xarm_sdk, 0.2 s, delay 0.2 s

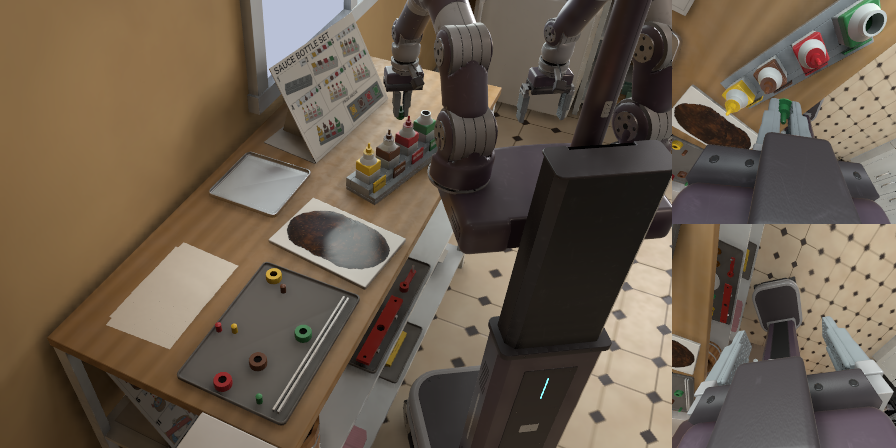R 335 -101 262, 0 0 -100, 0 -100 0, 94. L 471 225 208, -2 0 -100, 0 -100 0, 15. Base. Camera -969 576 1165, 73 -9 -68, -12 -99 0
right.set_servo_cartesian([335.4, -100.5, 261.7, 179.9, 0.1, 0.0])
right.set_gripper_position(850)
left.set_servo_cartesian([471.4, 225.0, 208.3, -179.8, 1.2, -0.2])
left.set_gripper_position(131)
base.move(0.0, 0.0, 0.0)

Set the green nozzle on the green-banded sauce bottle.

right.set_servo_cartesian([335.5, -100.8, 261.6, 179.9, 0.1, 0.0])
left.set_servo_cartesian([554.3, 146.7, 199.9, -180.2, 0.7, -0.3])
left.set_gripper_position(0)
base.move(0.1, 0.1, 0.0)
